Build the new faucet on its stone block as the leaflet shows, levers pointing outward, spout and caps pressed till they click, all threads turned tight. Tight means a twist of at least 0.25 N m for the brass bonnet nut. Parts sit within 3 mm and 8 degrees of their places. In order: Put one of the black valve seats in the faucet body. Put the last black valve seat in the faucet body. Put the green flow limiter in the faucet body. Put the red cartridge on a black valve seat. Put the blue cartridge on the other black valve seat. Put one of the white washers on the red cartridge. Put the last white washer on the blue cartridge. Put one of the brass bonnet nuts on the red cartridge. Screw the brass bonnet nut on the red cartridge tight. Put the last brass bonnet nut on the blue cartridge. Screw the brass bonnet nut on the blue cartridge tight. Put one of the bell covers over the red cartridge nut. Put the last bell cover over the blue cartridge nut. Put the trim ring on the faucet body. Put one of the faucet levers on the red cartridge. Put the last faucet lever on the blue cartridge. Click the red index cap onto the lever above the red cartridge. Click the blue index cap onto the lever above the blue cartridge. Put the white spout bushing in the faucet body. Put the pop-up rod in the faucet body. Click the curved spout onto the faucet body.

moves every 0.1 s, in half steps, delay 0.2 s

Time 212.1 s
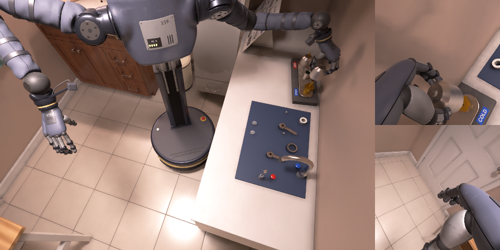C561 R377675336500600500522500402096t515488623i521606624m504606625r487607622l472604602e334578411 L641702429499600500425499566047t516484624i524422625m507422625r490457556l478459551e558672484

hold
hold
hold
L502512500500500498500
L502528498
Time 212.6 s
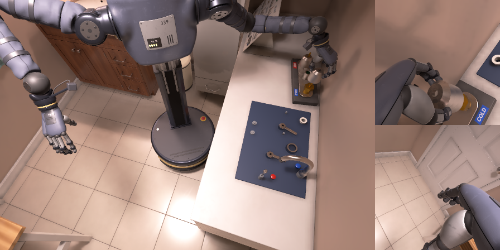C561 R377675336500600500522500402096t515488623i521606624m504606625r487607622l472604602e334578411 L641707429499600500425500566047t517484624i524422625m507422625r490457556l478459551e556674484

L500540498
L500546500
L500548502t500479496i499510499
L500546500
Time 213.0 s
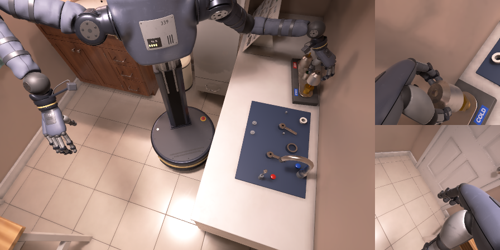C561 R377675336500600500522500402096t515488623i521606624m504606625r487607622l472604602e334578411 L641712428500600500425500566047t517484624i524422625m507422625r490457556l478459551e555676483

L500542500
L498534500
L498518500
hold
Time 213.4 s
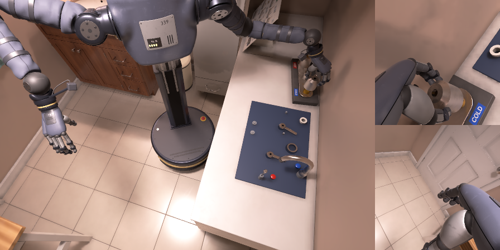C561 R377675336500600500522500402096t515488623i521606624m504606625r487607622l472604602e334578411 L641722429500600500425500566047t516484624i524422625m507422625r490457556l478459551e553678481

hold
hold
L500500500
L500504500
L500508500
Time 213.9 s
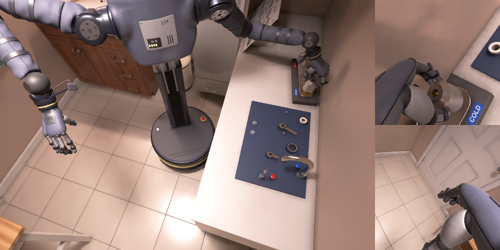C561 R377675336500600500522500402096t515488623i521606624m504606625r487607622l472604602e334578411 L641725429500600500425500566047t516484624i524422625m507422625r490457556l478459551e553679480

L500510500
L500510500
L500510500
L500510500
